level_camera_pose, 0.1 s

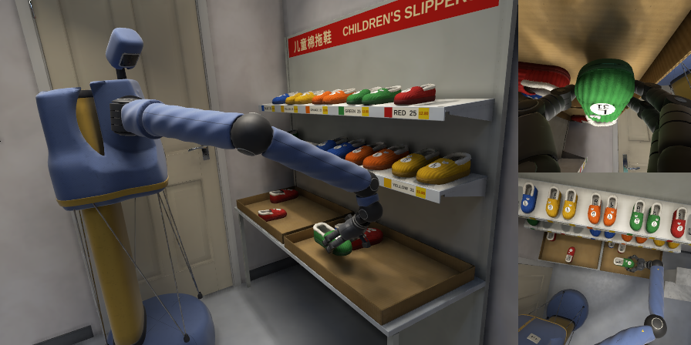R 263 628 1158, -28 75 60, -91 0 -41, 80, tips 0 -54 176, 15 48 178, -15 48 178. Base. Camera 729, -2 26 97, 100 9 0
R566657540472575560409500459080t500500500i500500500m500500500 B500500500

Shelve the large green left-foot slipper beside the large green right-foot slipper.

R566651539472575560409499459065t500519498i500484498m500484498
